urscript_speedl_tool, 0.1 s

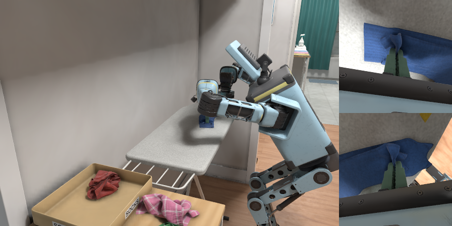R 357 564 1707, 1 100 -1, 89 0 46, 3. L 217 566 1501, 0 100 1, 12 -1 99, 3. Base. Camera 1466, 0 33 95, 100 1 0

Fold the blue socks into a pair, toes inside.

speedl(in_tool([-0.001, -0.007, 0.010, 0.00, 0.00, 0.00]), a=5) # right
rq_move(250) # right
speedl(in_tool([0.007, 0.010, 0.016, 0.00, 0.00, 0.00]), a=5) # left
rq_move(255) # left
set_base([0.000, 0.000, 0.00])
